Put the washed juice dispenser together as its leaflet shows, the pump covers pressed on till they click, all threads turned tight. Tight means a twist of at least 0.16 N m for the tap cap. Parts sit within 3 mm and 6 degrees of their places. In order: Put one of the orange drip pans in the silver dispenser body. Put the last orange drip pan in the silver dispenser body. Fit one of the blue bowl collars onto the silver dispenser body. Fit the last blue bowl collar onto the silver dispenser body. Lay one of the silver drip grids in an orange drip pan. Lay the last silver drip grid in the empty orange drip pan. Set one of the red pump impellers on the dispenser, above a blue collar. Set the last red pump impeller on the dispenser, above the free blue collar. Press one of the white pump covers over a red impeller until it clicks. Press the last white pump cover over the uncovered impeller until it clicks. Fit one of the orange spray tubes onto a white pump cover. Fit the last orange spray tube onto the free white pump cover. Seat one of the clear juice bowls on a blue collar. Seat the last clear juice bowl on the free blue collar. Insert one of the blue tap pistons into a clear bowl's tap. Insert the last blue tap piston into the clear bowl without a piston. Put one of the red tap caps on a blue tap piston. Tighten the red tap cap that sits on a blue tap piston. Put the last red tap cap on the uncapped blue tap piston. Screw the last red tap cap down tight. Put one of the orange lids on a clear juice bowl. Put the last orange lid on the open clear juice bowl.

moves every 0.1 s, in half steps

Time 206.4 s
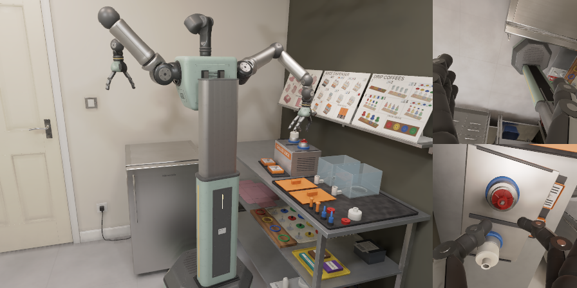C515 R647606724499600500412499453033t500473645i523602629m500524647r477602629e597484756 L362540706500600500591500541126t500576645i523426647m500426647r477426647e377453629

B485500430
B483499424
B482499421
B482500422
B483500422
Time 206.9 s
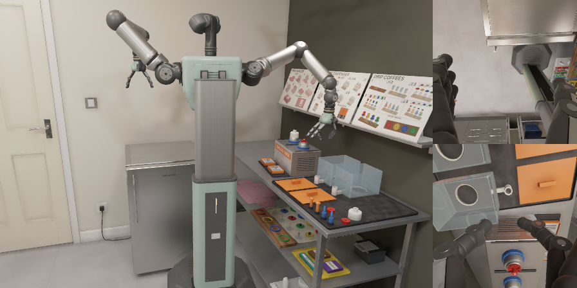C515 R663606669499600500402499481033t500473645i523602629m500524647r477602629e624484714 L385540733500600500599501513126t500576645i523426647m500426647r477426647e376453655

B484500426
B484499429
B485499433
B487500441
B489500450
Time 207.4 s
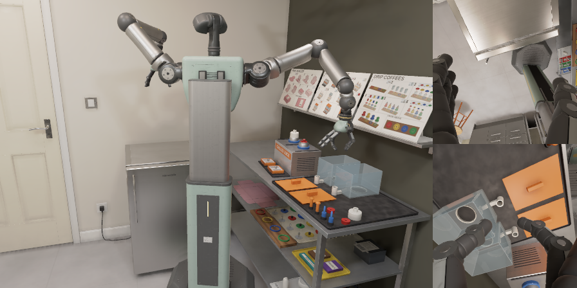C515 R664606623499600500400499504033t500473645i523602629m500524647r477602629e637484671 L408540750499600500600501490126t500576645i523426647m500426647r477426647e383453678

B491499458
B493499469
B495500478
B498500490
hold
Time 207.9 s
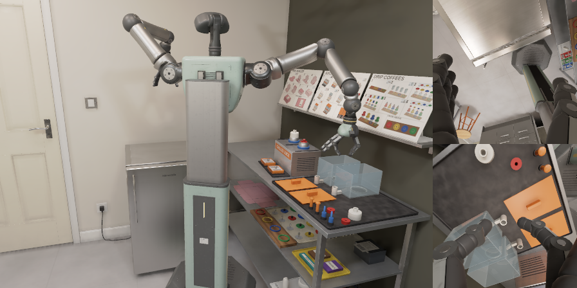C515 R661606601499600501401499514033t500473645i523602629m500524647r477602629e639484653 L420540755499600500598501480126t500576645i523426647m500426647r477426647e387453687

hold
hold
hold
hold
R502506496500494500500
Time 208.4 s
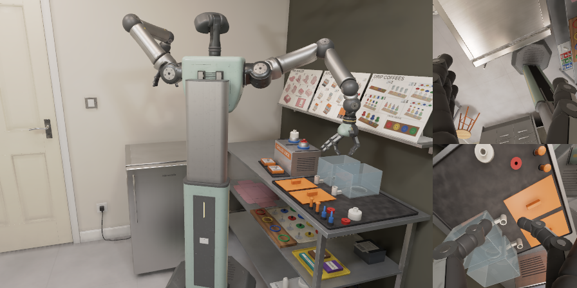C515 R661606602499600500401499514033t500473645i523602629m500524647r477602629e639484653 L420540755500600500598500480126t500576645i523426647m500426647r477426647e387453686

R505516496501486502500
R509526493500476503500
R511534488500468503500
R513538487502464503500
R511538481501464504500
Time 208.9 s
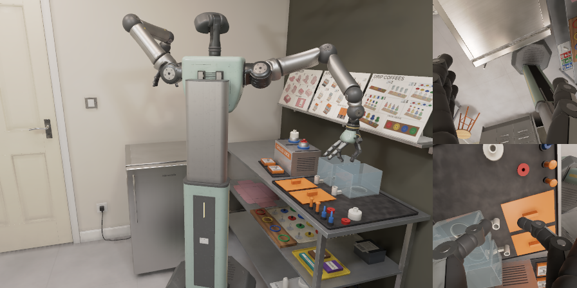C515 R664615600496600501401496487033t500473645i523602629m500524647r477602629e642491649 L420540755500600500598500480126t500576645i523426647m500426647r477426647e387453686

R511538478501464504500
R510538477502464503500
R507538477502462503500
R506534475502464503500
R507534477502464503500
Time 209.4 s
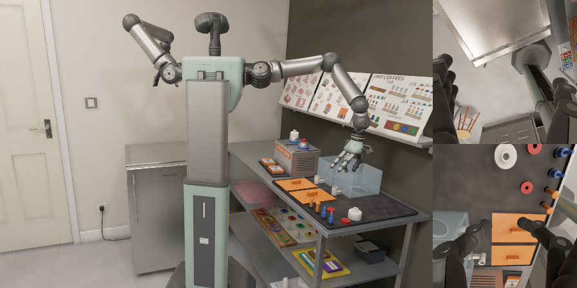C515 R667626594491600500412493453033t500473645i523602629m500524647r477602629e644501642 L420540755500600500598500480126t500576645i523426647m500426647r477426647e387453686

R506534475502464503500
R506534472502466503500
R505536471504464502500
R505534471505464503500
R503534472505464503500
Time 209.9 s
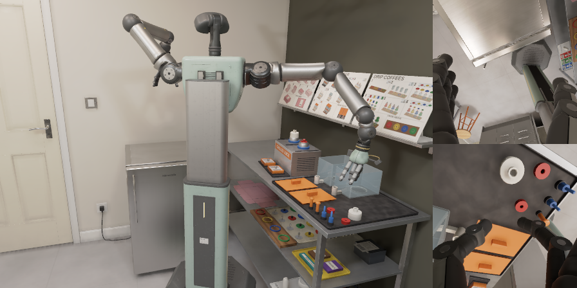C515 R669636587487599500433492426033t500473645i523602629m500524647r477602629e645512633 L420540755500600500598500480126t500576645i523426647m500426647r477426647e387453687

R503534472505464503500
R503534472504464502500
R504534473504464502500
R504536473505464503500
R503536475505464503500
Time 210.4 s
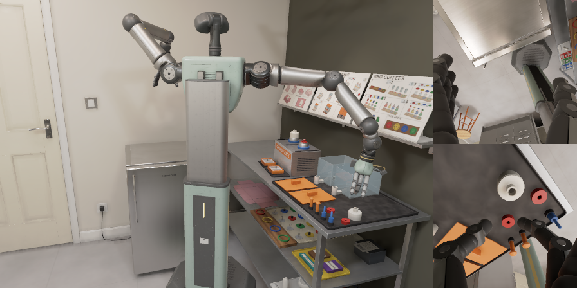C515 R671646579483599500463494407033t500473645i523602629m500524647r477602629e643522623 L420540755500600500598500480126t500576645i523426647m500426647r477426647e387453687

R503536475505464503500
R503536478505466503500
R502538480505466503500
R503536485507468502500
R502534486507470502500
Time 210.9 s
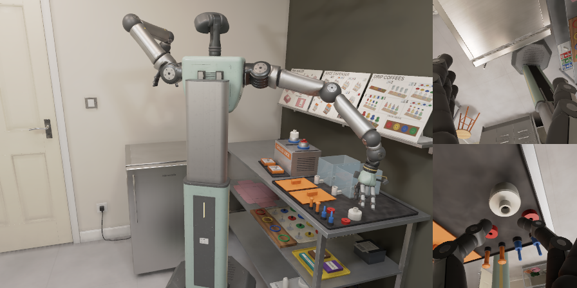C515 R672655575480598499492498400033t500473645i523602629m500524647r477602629e638535613 L420540755500600500598500480126t500576645i523426647m500426647r477426647e387453687

R498526491504478502500
R499518496501486502500
R499508498500492500500
hold
R498498501502500499500
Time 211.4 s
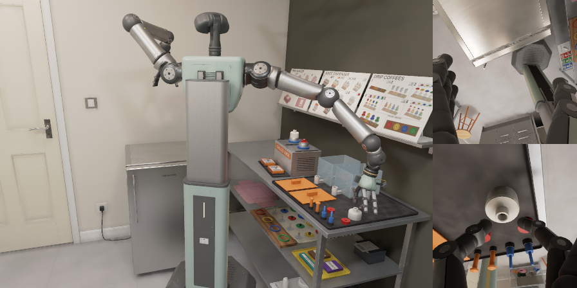C515 R672660574479598499504500400033t500473645i523602629m500524647r477602629e636541611 L420540755500600500598500480126t500576645i523426647m500426647r477426647e387453687

hold
hold
R496510498
R494524499
R493528501
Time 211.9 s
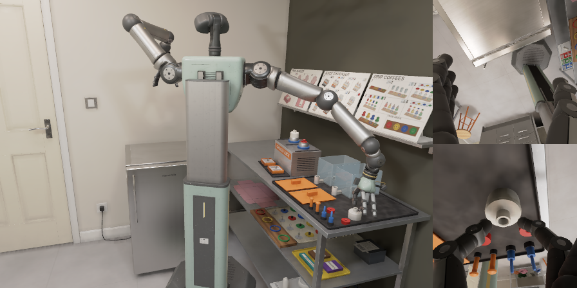C515 R671663574479598499504500400033t500473645i523602629m500524647r477602629e634544610 L420540755500600500598500480126t500576645i523426647m500426647r477426647e387453687

R493522501
R494512499
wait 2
Rm500501500
Rt500501500m500499500
Rt500505500m500496500
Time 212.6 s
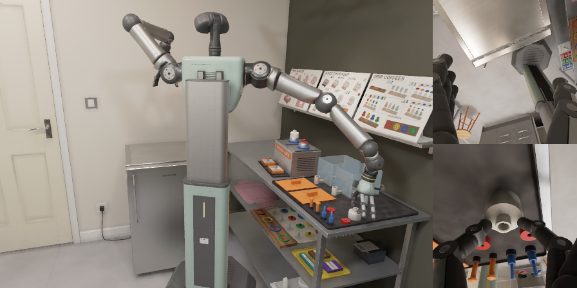C515 R671666574479598499504500400033t500474645i523602629m500524646r477602629e633547609 L420540755500600500598500480126t500576645i523426647m500426647r477426647e387453687

hold
Rm500496500
Rt500505500m500495500
hold
Rt500504500m500496500
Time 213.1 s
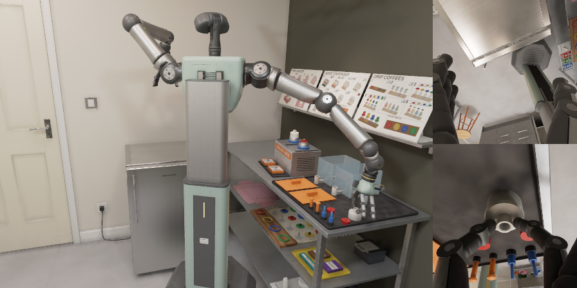C515 R671666574479598499504500400021t500479645i523602629m500518646r477602629e633547609 L420540755500600500598500480126t500576645i523426647m500426647r477426647e387453687

Rt500505500m500495500
Rt500502500m500498500
Rt500505498i500498501m500492497r500499501
Rt500511496i500495504m500483493r500495505
Rt500515493i500494505m500476489r500494505
Ri500494505r500494505
Rt500516494i500494505r500494505
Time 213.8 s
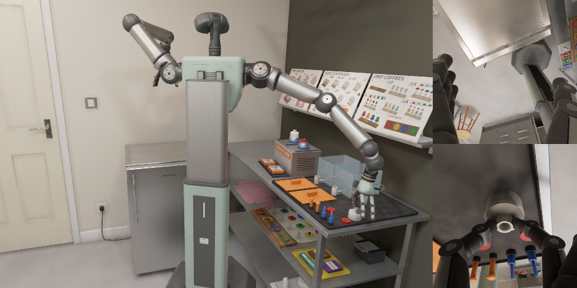C515 R671666574479598499504500400015t500482644i523597634m500515646r477597634e633547609 L420540755500600500598500480126t500576645i523426647m500426647r477426647e387453687

Rt500515494i500493505r500494505
Ri500493504r500493505
Ri500493504
R497496500i500493504
R497482500i500493504r500496502
